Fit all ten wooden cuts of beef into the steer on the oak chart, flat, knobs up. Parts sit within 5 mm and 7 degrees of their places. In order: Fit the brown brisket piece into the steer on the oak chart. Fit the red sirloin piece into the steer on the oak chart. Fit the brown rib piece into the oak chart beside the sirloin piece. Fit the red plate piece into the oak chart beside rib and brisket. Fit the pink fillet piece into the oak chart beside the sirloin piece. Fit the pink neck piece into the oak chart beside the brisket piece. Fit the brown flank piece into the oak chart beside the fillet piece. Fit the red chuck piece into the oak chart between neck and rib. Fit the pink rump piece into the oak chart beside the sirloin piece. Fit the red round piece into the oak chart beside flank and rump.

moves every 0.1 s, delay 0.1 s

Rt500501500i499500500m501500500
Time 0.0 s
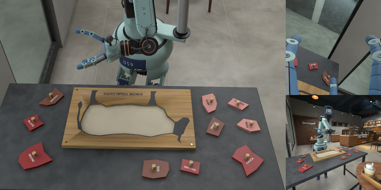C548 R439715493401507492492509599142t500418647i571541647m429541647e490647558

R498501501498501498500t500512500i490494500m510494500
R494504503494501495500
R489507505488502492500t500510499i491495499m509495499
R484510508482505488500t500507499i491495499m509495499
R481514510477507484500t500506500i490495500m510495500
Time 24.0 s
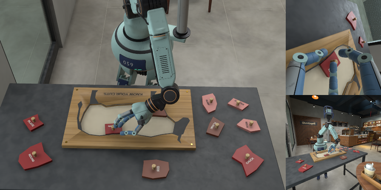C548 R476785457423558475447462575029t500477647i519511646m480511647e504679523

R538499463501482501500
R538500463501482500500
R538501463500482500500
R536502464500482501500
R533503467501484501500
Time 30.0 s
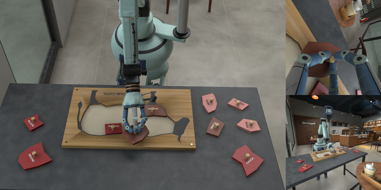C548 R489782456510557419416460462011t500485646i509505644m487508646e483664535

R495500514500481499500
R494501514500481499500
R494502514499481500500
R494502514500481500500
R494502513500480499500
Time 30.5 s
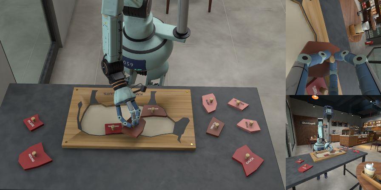C548 R487782464538557427434461436011t500485646i509505643m486508646e472664537

R494502513500481499500
R495503512500482500500
R495504511500484500500
R496506510500487500500
R497508507500489500500
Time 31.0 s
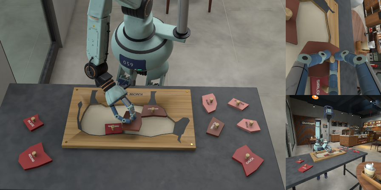C548 R485784472560556443458461418011t500485646i508505643m486508646e462667537

R498509504
R499509501
R500506500i499499500m506492496
hold
R500500500500499500500
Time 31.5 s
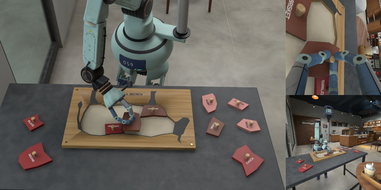C548 R485788473564556447464461415011t500485646i509505644m486508646e459671534

hold
hold
R500500500500501500500
R501500500502502501500
R501501500503503502500
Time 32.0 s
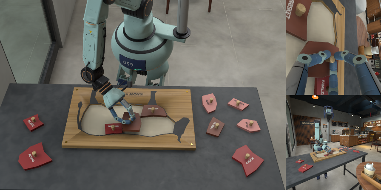C548 R485788473564557448464462415011t500485646i508505644m486508646e459671534

R501502499502502502500
R501503500
R500503500
R500503500
R500503500
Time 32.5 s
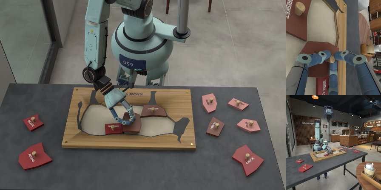C548 R485789473561559448463463415011t500485646i508505644m486508646e460671534

R500504500
R500504500
R500504499
R499504499501501500500
R499504499
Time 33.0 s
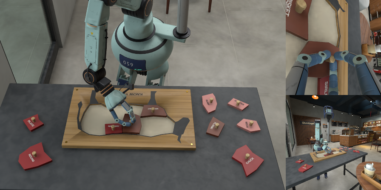C548 R485792473561559448463463415011t500485646i508505644m486508646e460672533

R500503500
R500502500i500498499
hold
hold
Rt500503499i499500500m503496498
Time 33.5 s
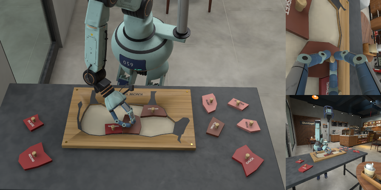C548 R485793473561560448462464415012t500485646i509504644m486508646e459673532

R500499500t500499500i499501500m500500501
Rt500498500i501502500m498501500
R500497500t500496500i504502501m496502500
R500491500t500494499i507504501m495503499
R498485500t500495500i508504502
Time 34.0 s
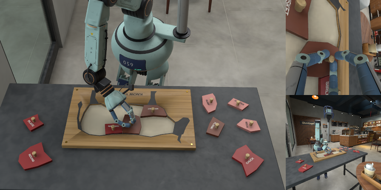C548 R485792473561560448462464415018t500481647i511506644m483510647e460673533

R488483502500501500500i506504502
R475482503499503500500i504503501
R461486504499504500500i503502501
R451492505500505500500
R447495505500506500500
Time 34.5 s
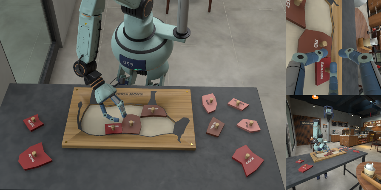C548 R471783474558559444458463417029t500477647i519511646m480512646e457667539

R447497505499506500500
R447498505499505500500
R446499505500505501500
R446499505500506501500
R446500505499507501500
